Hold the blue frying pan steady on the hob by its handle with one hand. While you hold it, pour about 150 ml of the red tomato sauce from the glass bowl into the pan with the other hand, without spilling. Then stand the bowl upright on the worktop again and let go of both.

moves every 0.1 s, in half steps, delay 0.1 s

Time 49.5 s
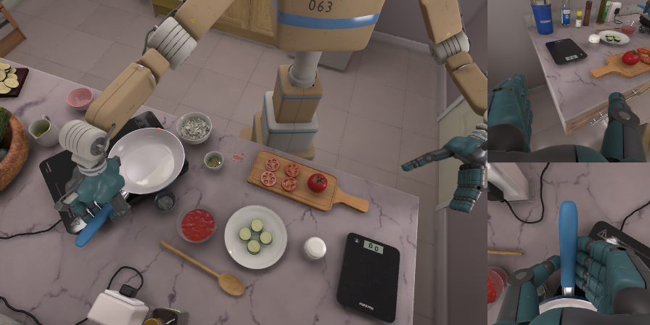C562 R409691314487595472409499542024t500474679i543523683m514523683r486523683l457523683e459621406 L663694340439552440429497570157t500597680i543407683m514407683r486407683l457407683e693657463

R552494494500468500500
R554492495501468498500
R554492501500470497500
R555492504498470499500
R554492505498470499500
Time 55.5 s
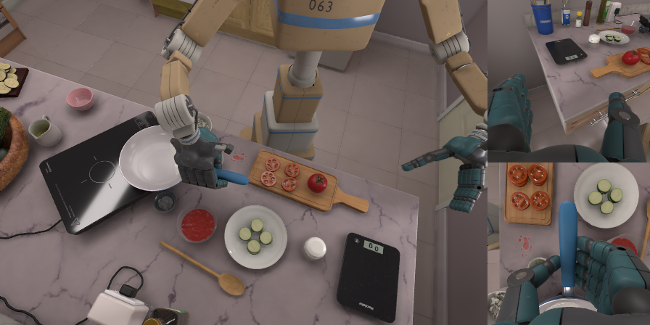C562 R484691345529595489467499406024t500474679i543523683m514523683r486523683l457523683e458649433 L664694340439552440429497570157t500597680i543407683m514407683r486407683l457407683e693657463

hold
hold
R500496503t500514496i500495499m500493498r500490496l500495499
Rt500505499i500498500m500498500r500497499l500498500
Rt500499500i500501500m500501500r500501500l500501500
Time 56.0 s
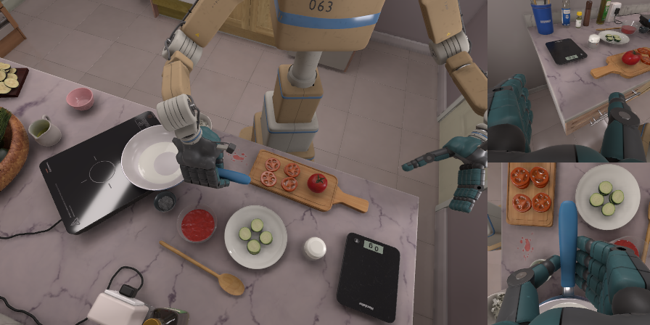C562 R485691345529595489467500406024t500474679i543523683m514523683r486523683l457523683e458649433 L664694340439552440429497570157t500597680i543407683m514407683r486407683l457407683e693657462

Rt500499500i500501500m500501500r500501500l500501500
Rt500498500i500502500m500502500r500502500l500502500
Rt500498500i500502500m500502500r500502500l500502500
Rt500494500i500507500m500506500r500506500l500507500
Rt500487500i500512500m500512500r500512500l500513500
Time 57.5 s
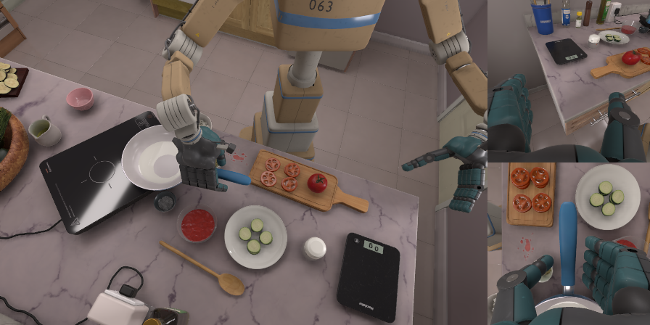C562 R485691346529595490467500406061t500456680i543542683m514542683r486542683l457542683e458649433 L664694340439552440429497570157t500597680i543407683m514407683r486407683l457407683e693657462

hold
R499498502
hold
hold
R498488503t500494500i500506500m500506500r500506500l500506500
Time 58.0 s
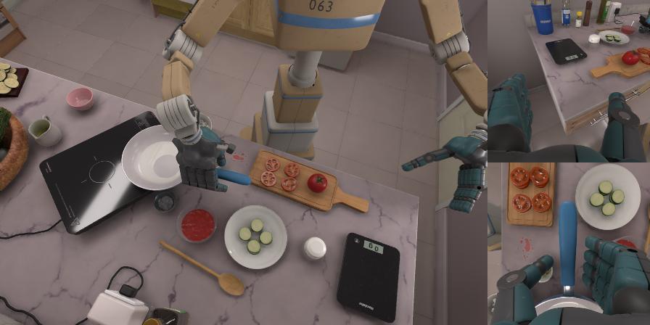C562 R485691345529595490467500406061t500455680i543542683m514542683r486542683l457542683e458649433 L664694340439552440429497570157t500597680i543407683m514407683r486407683l457407683e693657462

R494478505t500488500i500511500m500511500r500511500l500511500
R490464507t500483500i500516500m500516500r500516500l500516500
R486452505500502500500t500481500i500518500m500518500r500518500l500518500
R480452493498508499500t500479500i500519500m500519500r500519500l500519500
R478460479498516496500t500479500i500519500m500519500r500519500l500519500
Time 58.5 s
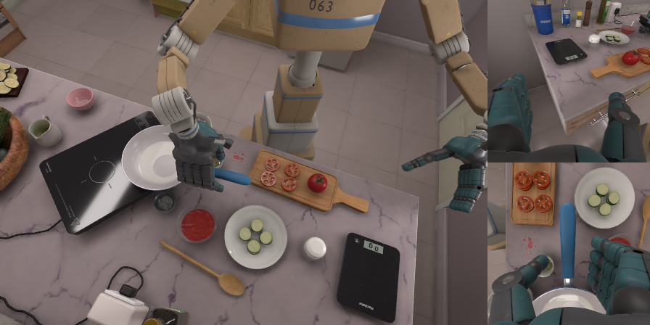C562 R483684346529595489466500406088t500443680i543556684m514556684r486556684l457556684e454645432 L664694340439552440429497570157t500597680i543407683m514407683r486407683l457407683e693657462

R481474466496524495500t500479500i500516500m500516500r500516500l500516500
R484488455496530495500i500513500m500513500r500513500l500513500
R485496451495532494500t500486500i500512500m500512500r500512500l500512500
R484496448494534495500
R484496448494534495500
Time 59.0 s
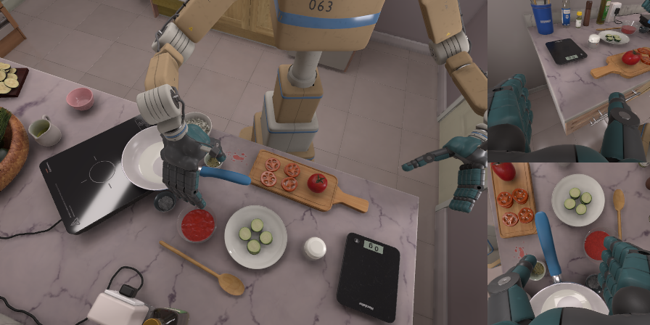C562 R478679335530593480445500416136t500418681i543580684m514580684r486580684l457580684e453641428 L664694340439552440429497570157t500597680i543407683m514407683r486407683l457407683e693657462

R484496448494534495500i500501500m500501500r500501500l500501500
R485496451494534495500
R486496449492534494500
R486498449494532495500
R487504455492530497500
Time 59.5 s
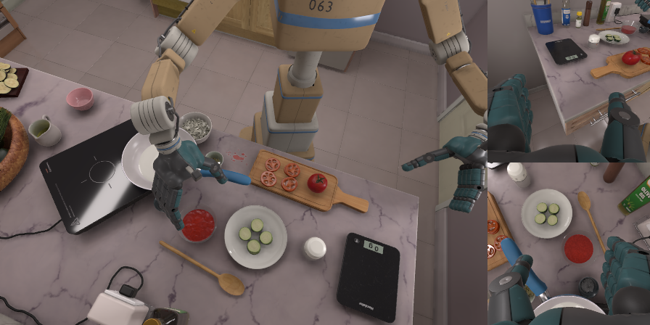C562 R474678320527590466421500438147t500412681i543584684m514584684r486584684l457584684e456640423 L664694340439552440429497570157t500597680i543407683m514407683r486407683l457407683e693657463

R491518466494524498500
R493532480496516499500
R497530490
R498520499
R500506503
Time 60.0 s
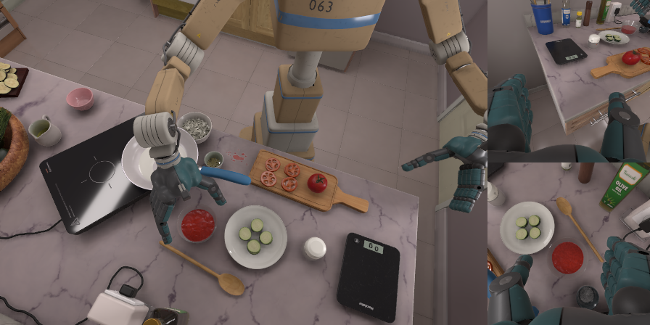C562 R471685311522589459411500454147t500412681i543584684m514584684r486584684l457584684e461642420 L664694340439552440429497570157t500597680i543407683m514407683r486407683l457407683e693657463

hold
R500496503500502500500
hold
hold
R500504503t500502500i500498500m500498500r500498500l500498500
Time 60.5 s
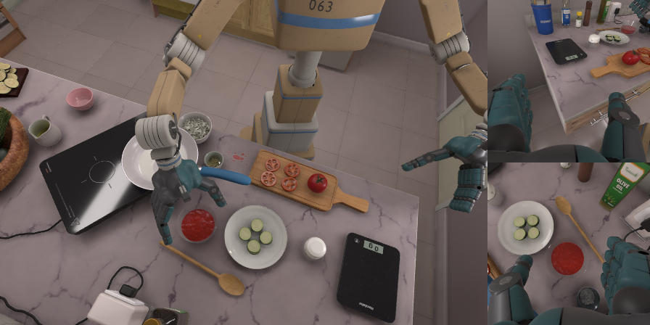C562 R471686311521588459411500454147t500412681i543584684m514584684r486584684l457584684e461643420 L664694340439552440429497570157t500597680i543407683m514407683r486407683l457407683e693657463

R500514503t500502501i500499500m500499500r500499500l500499500
R503530502t500510503i500496501m500496501r500496501l500496501
R504540501t500503500i500497500m500497500r500497500l500497500
R504544501t500508502i500497501m500497501r500497501l500497501
R503544500t500498498i500500499m500500499r500500499l500500499
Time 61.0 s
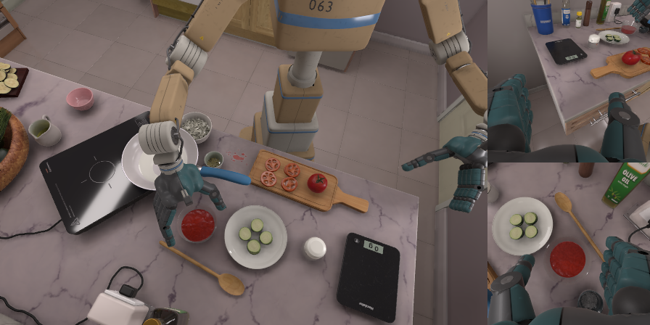C562 R471691311521588459411500454141t500416682i543582684m514582684r486582684l457582684e463645421 L664694340439552440429497570157t500597680i543407683m514407683r486407683l457407683e693657463

R502538501t500502500i500499500m500499500r500499500l500499500
R503530502t500510502i500496501m500496501r500496501l500496501
R500522503t500500499i500500499m500500499r500500499l500500499
R500516503t500506501i500498500m500498500r500498500l500498500
R500506503t500494498i500502499m500502499r500502499l500502499
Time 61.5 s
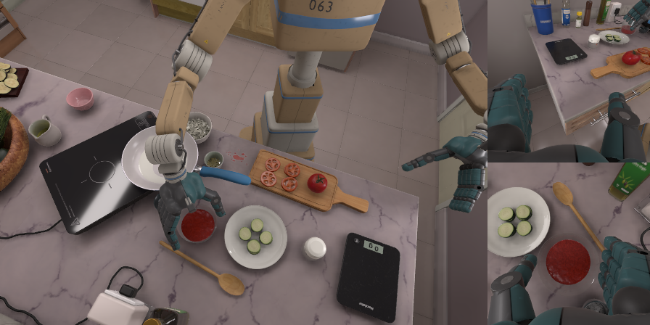C562 R472703310522588459411500454131t500422682i543578685m514578685r486578685l457578685e467648421 L664694340439552440429497570157t500597680i543407683m514407683r486407683l457407683e693657463

hold
hold
hold
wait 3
R500494503t500505500i500495500m500495500r500495500l500495500
Rt500510500i500489500m500489500r500489500l500489500
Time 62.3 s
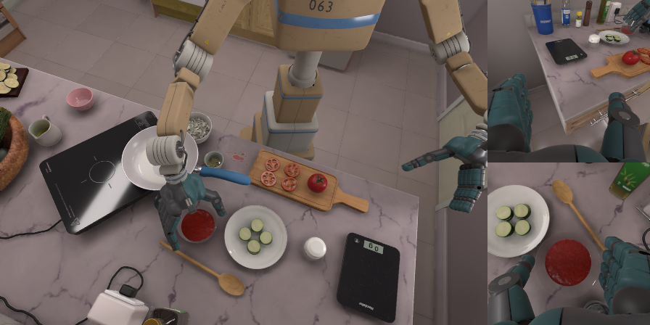C562 R472704310521588459411500454137t500417681i543580684m514580684r486580684l457580684e467649421 L664694340439552440429497570157t500597680i543407683m514407683r486407683l457407683e693657463

Rt500511500i500488500m500488500r500488500l500488500
Rt500511500i500489500m500489500r500489500l500489500
Rt500510500i500488500m500488500r500488500l500488500
Rt500511500i500489500m500489500r500489500l500489500
Rt500504500i500499500m500499500r500499500l500499500
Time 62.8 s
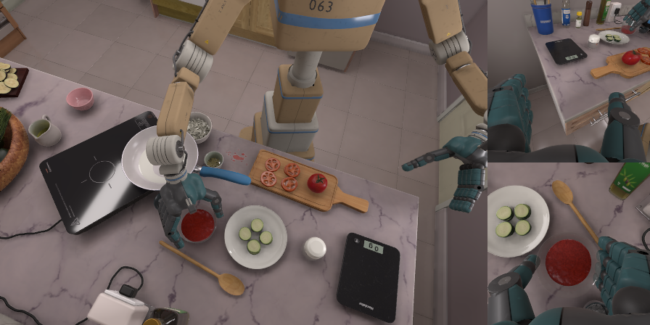C562 R472704310521588459411500454112t500428681i543566684m514566684r486566684l457566684e467649421 L664694340439552440429497570157t500597680i543407683m514407683r486407683l457407683e693657463

Rt500515502i500497501m500498501r500498501l500497501
Rt500525501i500493501m500494501r500494501l500493501
Rt500526501m500492501r500492501
Rt500526499i500488500m500488500r500487500l500488500
Rm500487500
hold
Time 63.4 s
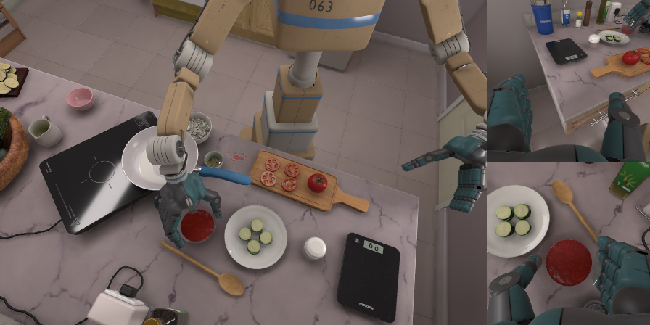C562 R472704310521588458411500454108t500432681i543566684m514566684r486566684l457566684e467649421 L664694340439552440429497570157t500597680i543407683m514407683r486407683l457407683e693657463

hold
hold
R500490503 L500488503t500494500i500506500m500506500r500506500l500506500
R500482503 L500476503t500489500i500511500m500511500r500511500l500511500
R499470502 L500458503t500488500i500512500m500512500r500512500l500512500
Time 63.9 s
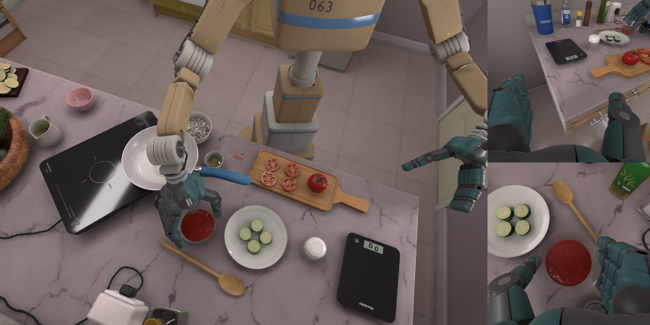C562 R472704310521588459411500454107t500432680i543565684m514565684r486565684l457565684e467649421 L664694340439552440429497570157t500597680i543407683m514407683r486407683l457407683e693657463

R500458503 L496444505t500490500i500511500m500511500r500511500l500511500
R500446503 L482432504503502502500t500490499i500511500m500511500r500511500l500511500
R500438503 L464428501511504506500t500490500i500511500m500511500r500511500l500511500
R500430503 L438436496518506509500t500490500i500511500m500511500r500511500l500511500
R500424503 L415448496522508511500t500490500i500511500m500511500r500511500l500511500
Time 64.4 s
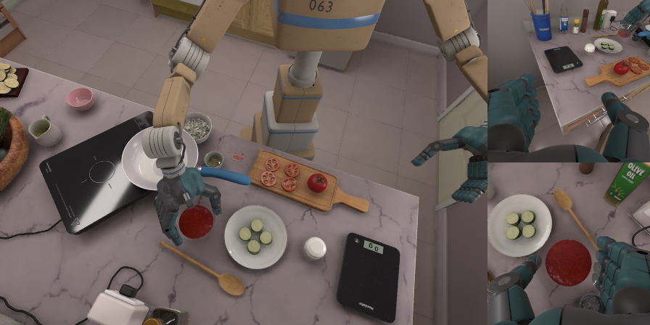C562 R472694310521588458411500455107t500432680i543565684m514565684r486565684l457565684e464646421 L660679340437553443430493571129t500580681i543426684m514426684r486426684l457426684e698652461

R498416503 L405454496523508513500t500490500i500511500m500511500r500511500l500511500
R498412506498498499500 L407456497526508512500t500490500i500511500m500511500r500511500l500511500
R496412515500492500500 L408456498526510512500t500490500i500511500m500511500r500511500l500511500
R493418530500488500500 L410456497525510514500t500490500i500511500m500511500r500511500l500511500
R487440548500480500500 L410456497525510514500t500490500i500511500m500511500r500511500l500511500
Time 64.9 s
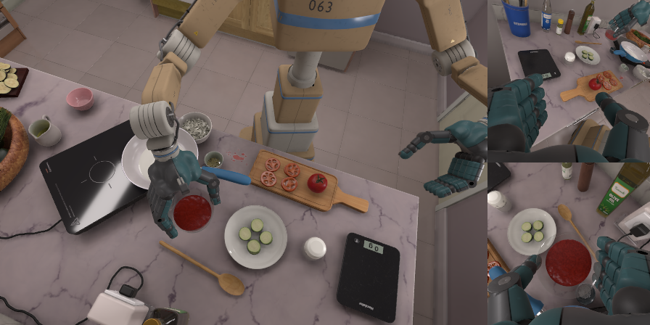C562 R471673311522588459412500453107t500432680i543565684m514565684r486565684l457565684e458638419 L635667339428557461437468571100t500568681i543442684m514442684r486442684l457442684e687655444

R480464563501472498500 L408456498524510511500t500490500i500512500m500512500r500512500l500512500
R476476567501470498500 L408456498524508511500t500490500i500510500m500510500r500510500l500510500
R476480567500470500500 L410456497526508512500t500490500i500505500m500505500r500505500l500505500
R481482568500470500500 L412456496525508514500t500489500i500503500m500503500r500503500l500503500
R481482568501470498500 L412458496525508514500t500500499
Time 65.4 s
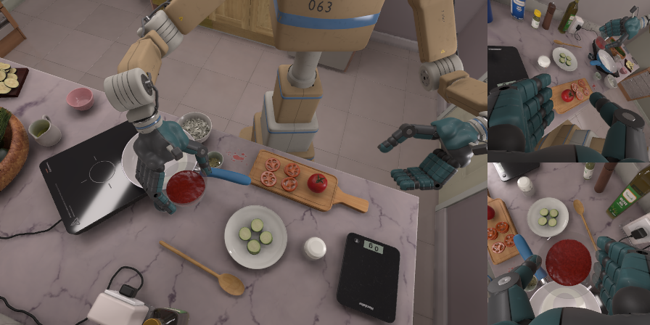C562 R466663326531588465426500433107t500432680i543565684m514565684r486565684l457565684e445630429 L608656338419555481447445564073t500555681i543456684m514456684r486456684l457456684e670655425

R481480568501470498500 L411458498526508512500t500495499i500504499m500504499r500504499l500504499
R479480567500470500500 L411458498524508511500t500498500i500501500m500501500r500501500l500501500
R480482563500472500500 L410458497523508513500t500495500
R482484557501476498500 L410458497523508513500t500495500
R486486545501482498500 L411458498525508514500t500493499i500503499m500503499r500503499l500503499
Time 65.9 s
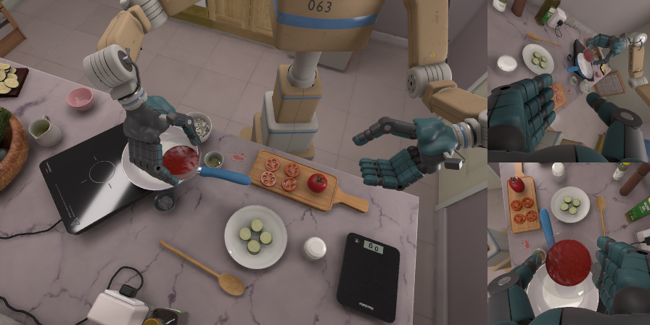C562 R461659343540588475447500415107t500432680i543565684m514565684r486565684l457565684e435619442 L583645337412548501460425552066t500549681i543458684m514458684r486458684l457458684e651649411

R491488536500486500500 L411458498525508514500t500498500i500500499m500500499r500500499l500500499
R495490526500490500500 L411458498524506511500t500498500
R497492518500494500500 L410456497524506511500i500499500m500499500r500499500l500499500
R500492510 L411458498525506514500
R501492506 L411458498525506514500
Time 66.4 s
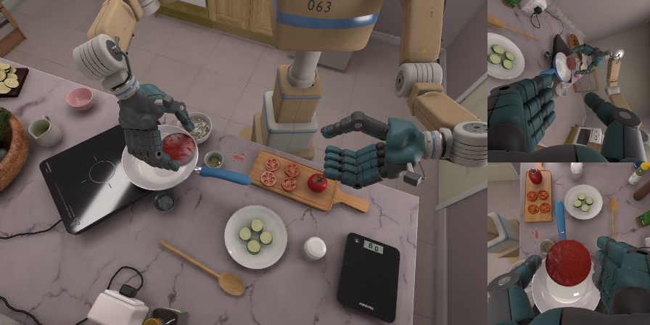C562 R459658351543588480457500410107t500432680i543565684m514565684r486565684l457565684e431614447 L559635335408536516471411536061t500545680i543458683m514458683r486458683l457458683e633639400

L413458499523506513500
L417460500522506511500
L430466500518506509500
L446472502515504506500
L466480505511500506500
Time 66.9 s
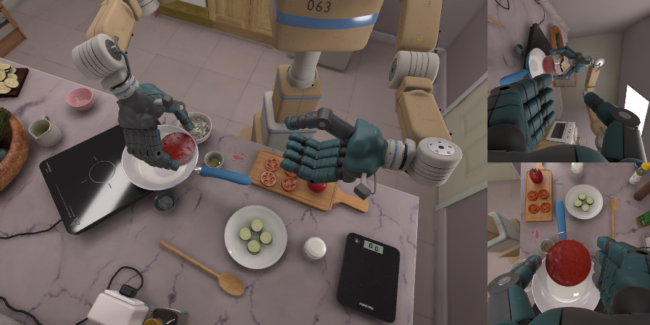C562 R459658351543588480458500409107t500432680i543565684m514565684r486565684l457565684e431613447 L534625334407520530484403516061t500545680i543458683m514458683r486458683l457458683e618623393

L484486505505498504500
L495492506
L501494508500500500500
hold
hold
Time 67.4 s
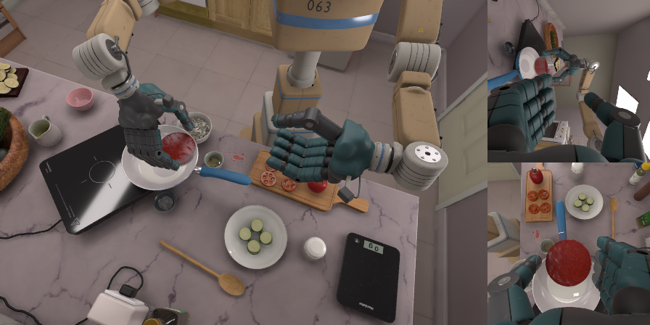C562 R459658351543588480458500409107t500432680i543565684m514565684r486565684l457565684e431613447 L527622333407515533487401509061t500545680i543458683m514458683r486458683l457458683e614617392

hold
hold
R502494507
R504494508
hold
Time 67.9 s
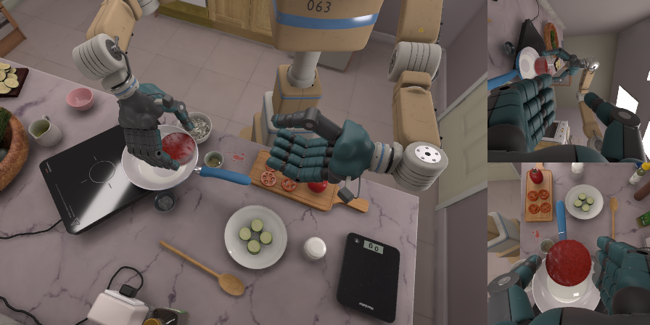C562 R459658352543588480458500409107t500432680i543565684m514565684r486565684l457565684e431613448 L527622333407515533487401509061t500545680i543458683m514458683r486458683l457458683e614617392

hold
hold
R502492504
L504498511
Re509518482 L504502511e492484494
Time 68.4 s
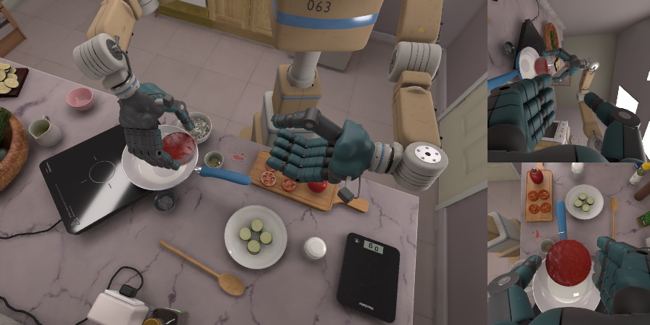C562 R459658352543588480458500409107t500432680i543565684m514565684r486565684l457565684e431613448 L527622333407515533487401509061t500545680i543458683m514458683r486458683l457458683e614617392

R501492506e506520482 L504506511e492488494
Re506520482 L503510510e492492494
Re506522482 L503512510e492494491
Re506524482 L504518511e492498494
Re506524482 L504520511e494502495
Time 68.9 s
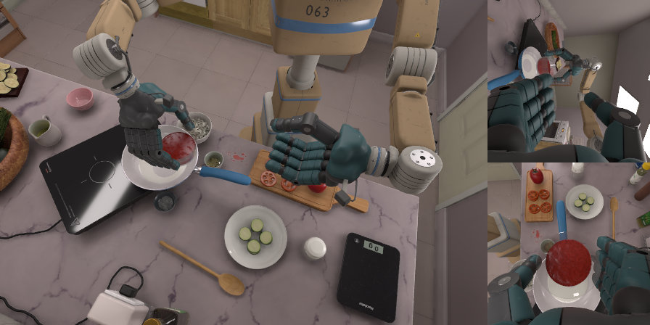C562 R459658352543588480458500409107t500432680i543565684m514565684r486565684l457565684e430614448 L527626333407515533487401509061t500545680i543458683m514458683r486458683l457458683e614620392

Re506526482 L504522511e492504494
R501492506e506530479 L504526511e492508494
R501492506500498500500e507532478 L504528511e493512492
Re505532476 L506532509e493514492
Re506532479 L506534509e493516492
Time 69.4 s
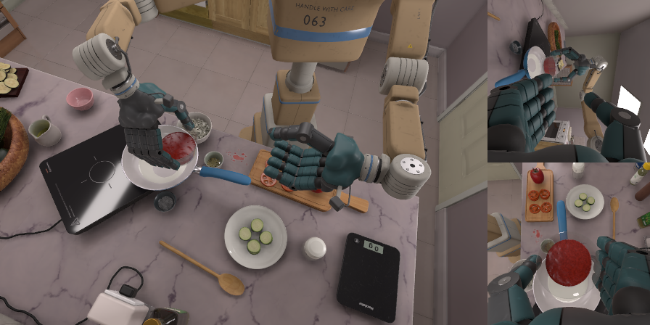C562 R459658352543588481459500409107t500432680i543565684m514565684r486565684l457565684e430618447 L527634334407515533487401509061t500545680i543458683m514458683r486458683l457458683e614629392

Re506534479 L506534509e492518494
R502492504e507536478 L503536510e492518494
Re505536476 L503538510e492518494
Re507536478 L503540510e492520494
Re507536478 L504540511e492520494
